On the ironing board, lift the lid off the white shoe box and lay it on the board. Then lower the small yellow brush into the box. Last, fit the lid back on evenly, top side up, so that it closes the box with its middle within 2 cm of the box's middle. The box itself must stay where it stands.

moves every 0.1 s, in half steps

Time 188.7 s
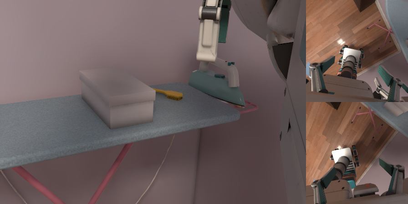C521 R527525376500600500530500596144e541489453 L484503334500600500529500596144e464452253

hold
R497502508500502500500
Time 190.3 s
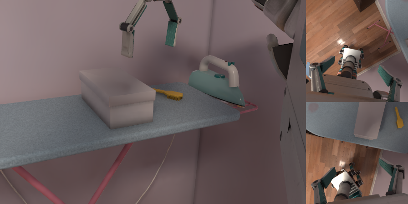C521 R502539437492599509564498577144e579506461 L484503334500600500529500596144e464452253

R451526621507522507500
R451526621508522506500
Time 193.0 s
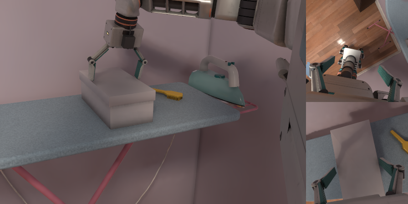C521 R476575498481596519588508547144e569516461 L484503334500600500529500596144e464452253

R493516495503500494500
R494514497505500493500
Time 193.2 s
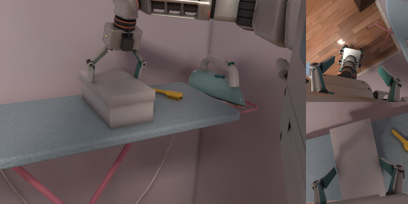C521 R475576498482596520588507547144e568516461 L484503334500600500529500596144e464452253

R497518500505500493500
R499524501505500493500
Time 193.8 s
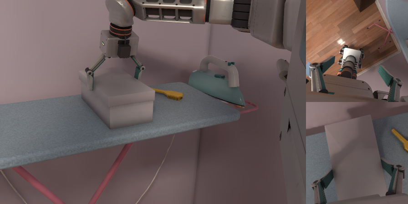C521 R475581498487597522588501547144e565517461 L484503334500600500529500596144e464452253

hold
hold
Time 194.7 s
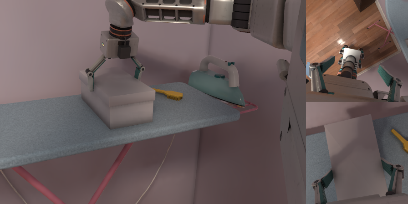C521 R476581498488597523588500547142e565517461 L484503334500600500529500596144e464452253

R500468500
R500446500
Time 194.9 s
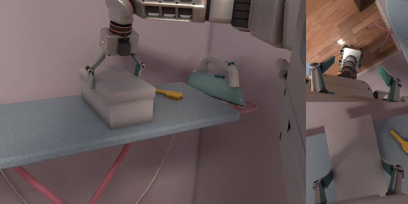C521 R475578498487597523588500547142e565516461 L484503334500600500529500596144e464452253

R496432498
R477434486
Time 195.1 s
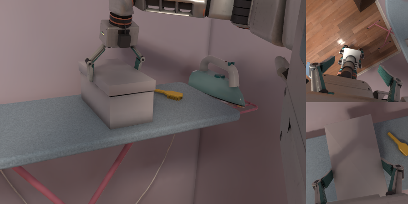C521 R475572498487596523588501547142e565515461 L484503334500600500529500596144e464452253

R450444472
R420468457e424482491
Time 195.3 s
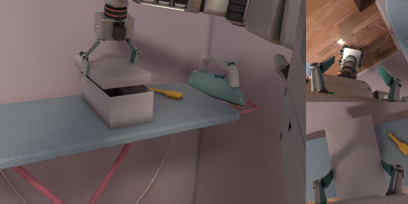C521 R470567495487597523588501547142e562513461 L484503334500600500529500596144e464452253

R399486446
R388500440
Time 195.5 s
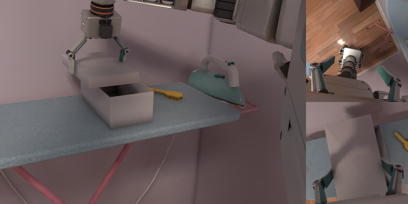C521 R461566490488597523588500547142e554512460 L484503334500600500529500596144e464452253

R384504438500500500500
R384506438
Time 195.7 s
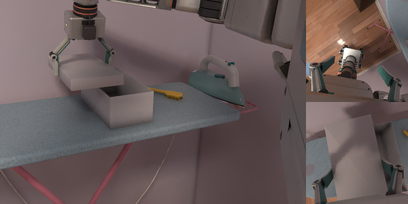C521 R451567485488597522589500547142e544512457 L484503334500600500529500596144e464452254

R388512440
R406534448
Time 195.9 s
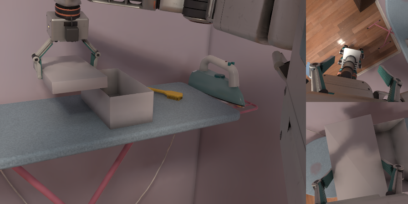C521 R441568480489597522588500547142e534511454 L484503334500600500529500596144e464452254

R428562460
R457586477
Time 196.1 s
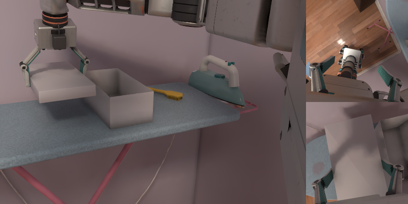C521 R435574476489597523588500547142e527513450 L484503334500600500529500596144e464452254

R481598491
R496604498
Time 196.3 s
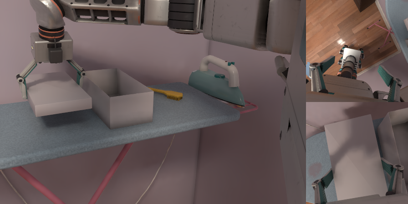C521 R433583476488597523588500547142e525517449 L484503334500600500529500596144e464452253

R500600500
R501580499
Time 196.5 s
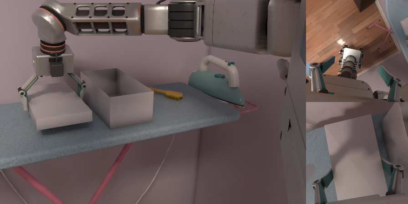C521 R433592476488597523588500547142e524522449 L484503334500600500529500596144e463452253

R500558500
R500536500
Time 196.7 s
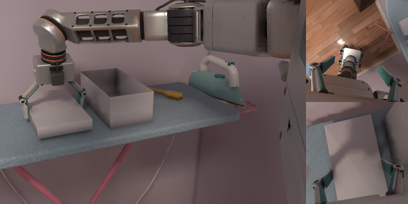C521 R433596476488597523588500547142e524525448 L484503334500600500529500596144e463452253

R500522500
R500510500
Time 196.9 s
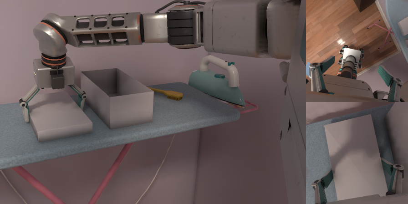C521 R433598476488597523588500547142e524526448 L484503334500600500529500596144e463452253

hold
hold
hold
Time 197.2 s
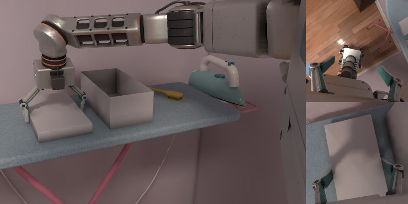C521 R433599476488597523588500547142e524526448 L484503334500600500529500596144e463452253

R500500500500500500510
hold
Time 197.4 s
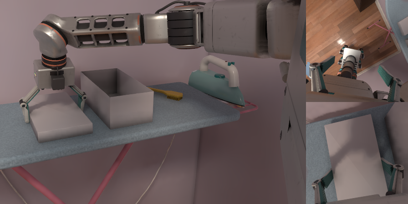C521 R433599476488597523588500547144e524526448 L484503334500600500529500596144e463452253

R500494500
R500478500
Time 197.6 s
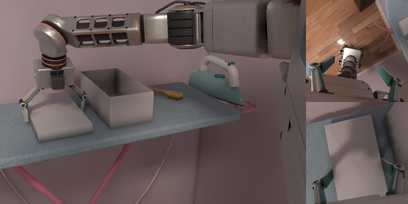C521 R433598476488597523588500547144e524526448 L484503334500600500529500596144e463452253

R500456500
R500434500
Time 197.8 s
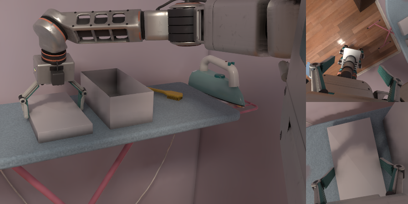C521 R433594476488597523588500547144e525524448 L484503334500600500529500596144e463452253

R500410500
R500392500
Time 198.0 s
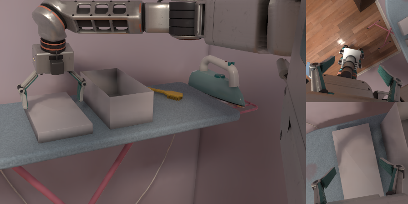C521 R433586476487597523588500547144e525521449 L484503334500600500529500596144e463452253

R512382508499510501500
R530386518497526503500e519452512
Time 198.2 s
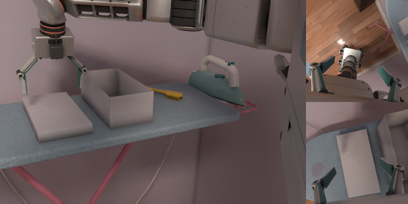C521 R434575476487597523590501544144e526516450 L484503334500600500529500596144e463452254

R557412532496544504500
R577450543493562504500
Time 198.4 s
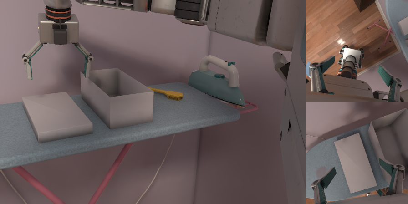C521 R440567479489597523595503531144e529512451 L484503334500600500529500596144e463452254

R590480554491572505500
R595496557493578507500
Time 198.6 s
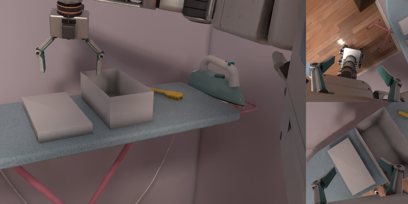C521 R448566484493597523600506508144e534511454 L484503334500600500529500596144e464452253

R598500557493578507500
R598502557493578507500
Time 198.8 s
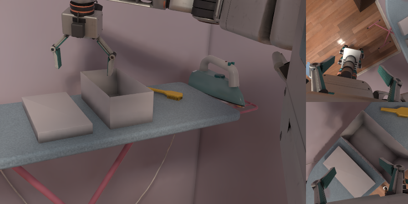C521 R456566489496597522598508484144e540512456 L484503334500600500529500596144e463452253

R597502555493578507500
R597502555491578505500
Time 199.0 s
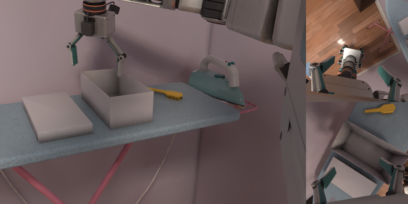C521 R465566494498598520591510461144e546512458 L484503334500600500529500596144e464452253

R597502555491578505500
R597500555493578507500
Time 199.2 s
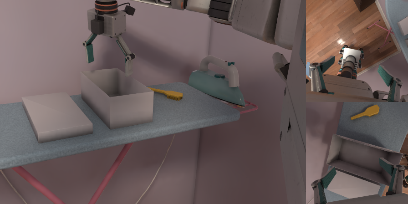C521 R474566499501598518579510440144e551512459 L484503334500600500529500596144e464452253

R597500555493578507500
R597500555493578507500
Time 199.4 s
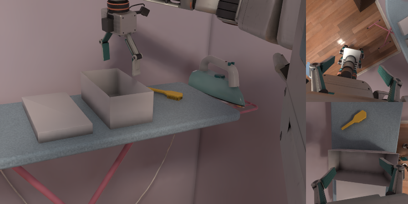C521 R482566504502599515562510422144e556513460 L484503334500600500529500596144e464452253

R597502555493578507500
R595502557493578507500
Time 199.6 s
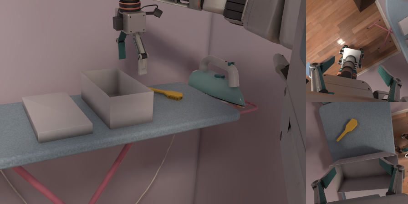C521 R491567509504599512542509410144e561513461 L484503334500600500529500596144e464452253

R595500557493578507500
R595500554493578507500
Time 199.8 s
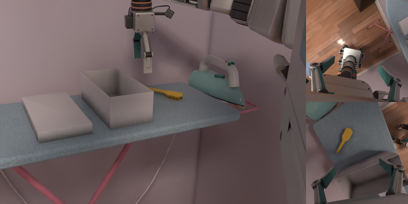C521 R499567514504600509518508402144e565513461 L484503334500600500529500596144e464452253

R595500554493578507500
R597502555493578507500
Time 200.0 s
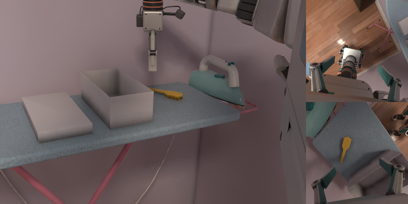C521 R508567518503600505494505400144e569513461 L484503334500600500529500596144e464452253

R594508555493576507500
R591516555494574505500
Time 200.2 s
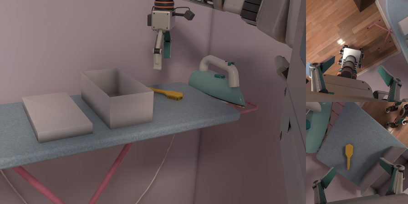C521 R516567523502600502471503404144e572513461 L484503334500600500529500596144e464452253

R575536543496560504500
R548564529497538503500
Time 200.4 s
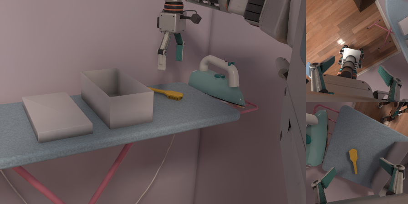C521 R523571527501600500454500411144e574514461 L484503334500600500529500596144e464452253

R523582514499518501500
R508590506
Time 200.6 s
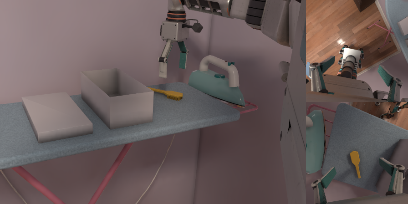C521 R524578528500600499450500414144e575516461 L484503334500600500529500596144e464452253

R501576501
R500556500
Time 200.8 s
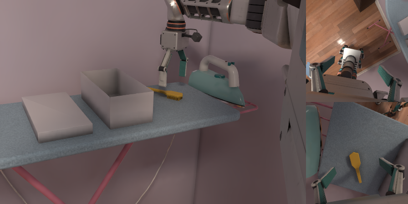C521 R524585528500600499450500414144e575517461 L484503334500600500529500596144e464452253

R500532500
hold
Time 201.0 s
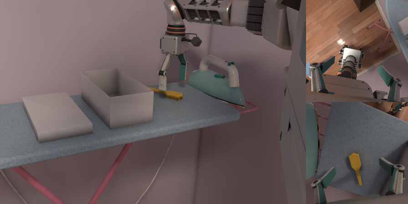C521 R524588528500600500450500414144e575518461 L484503334500600500529500596144e464452253

hold
R500500500
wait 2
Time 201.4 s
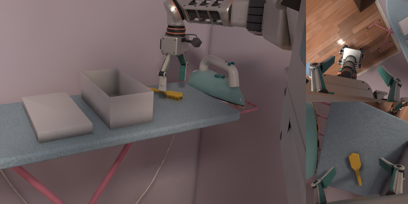C521 R524588528500600500450500414144e575519461 L484503334500600500529500596144e464452253

R501506507500502500460
R502516511501502501460
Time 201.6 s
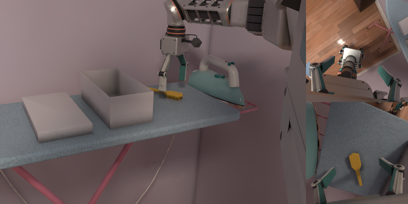C521 R524589529500600500449500414144e575519461 L484503334500600500529500596144e464452253

R502528511501500501460
R501536507500500500460
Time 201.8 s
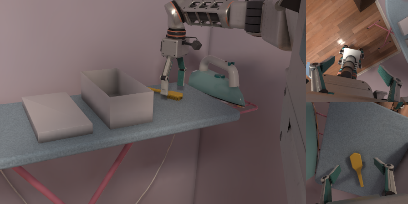C521 R525591530500600500449500414106e574519461 L484503334500600500529500596144e464452253

R500532503500500500460
R499524501500500500460
